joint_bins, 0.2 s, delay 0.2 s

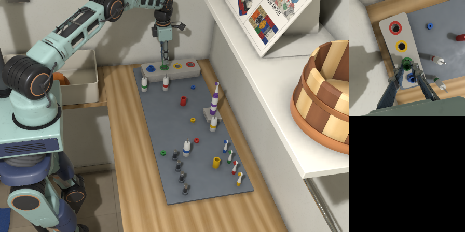R joints -43 70 0 45 -4 61 45, 551 465 102, 8 0 -100, 0 -100 0, 24. Torso joints 435. Base. Camera 205 -951 1132, 20 69 -69, 97 -22 6

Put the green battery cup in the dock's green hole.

128 129 128 128 128 128 128 33 128 128 128 128
